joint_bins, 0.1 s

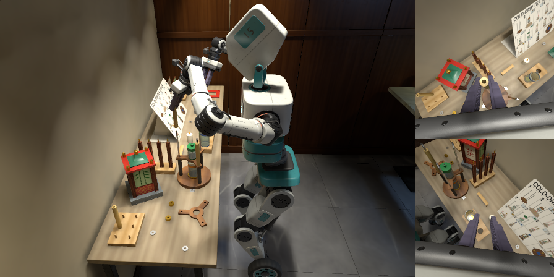R joints 125 86 -85 127 -64 89 3, 360 -279 367, 36 35 -87, 71 -71 0, 28. L joints 123 35 -82 105 -77 86 45, 462 64 431, 43 -25 -87, -50 -87 0, 19. Torso joints 337. Base. Camera 215 1249 1060, 7 -83 -56, -100 -6 -3

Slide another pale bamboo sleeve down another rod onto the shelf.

128 128 128 128 128 128 128 56 127 129 125 132 126 124 130 17 128 128 128 128
